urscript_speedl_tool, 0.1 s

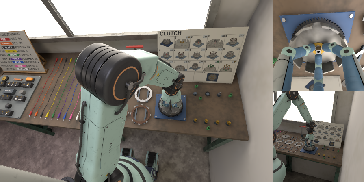R 51 760 320, 0 100 -1, -75 0 66, 19, tips 0 -17 146, 16 9 146, -15 9 146. Base. Camera 810, -16 87 47, 98 18 0

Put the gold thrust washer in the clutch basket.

speedl(in_tool([0.000, 0.000, 0.000, 0.00, 0.00, 0.00]), a=5)
rq_move(202)
set_thumb([0.000, 0.000, 0.000])
set_index([0.000, 0.000, 0.000])
set_middle([0.000, 0.000, 0.000])
set_base([0.000, 0.000, 0.00])
